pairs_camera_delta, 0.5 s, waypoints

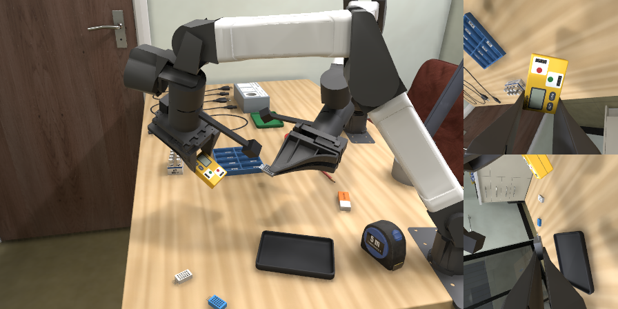R 80 26 695, -54 74 -40, 12 54 83, 7. L -60 12 718, -14 53 83, -62 61 -50, 39. Camera 450, -1 -90 -43

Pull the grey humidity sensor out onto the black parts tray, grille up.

R: position x=+27 y=+80 z=-52 rotation rx=+9.0 ry=-15.5 rz=-25.8 grip=-7 | L: position x=-6 y=+7 z=-75 rotation rx=-22.5 ry=-0.1 rz=+13.8 grip=-10
